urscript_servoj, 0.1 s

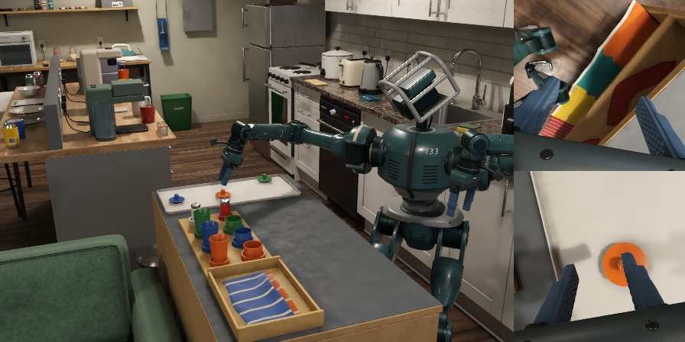R joints 88 111 -76 94 -98 82 26, 289 -685 84, 28 -26 -92, -69 -72 0, 46. L joints 130 54 -105 114 -62 90 -52, 388 204 163, 6 -10 -99, 93 -34 9, 80. Torso joints 267. Base. Camera 1986 420 811, -82 -46 -32, -48 88 -2
servoj([1.5438, 1.9396, -1.3239, 1.6384, -1.7187, 1.4331, 0.4607]) # right
rq_move(148) # right
servoj([2.2632, 0.9448, -1.8347, 1.9875, -1.0805, 1.5723, -0.9070]) # left
rq_move(69) # left
set_torso([0.267])
set_base([0.000, 0.000, 0.0000])

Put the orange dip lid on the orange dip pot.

servoj([1.5300, 1.9504, -1.3289, 1.5827, -1.6957, 1.4420, 0.4036]) # right
servoj([2.2641, 0.9437, -1.8341, 1.9858, -1.0795, 1.5738, -0.9076]) # left
set_base([0.000, 0.000, -0.0001])
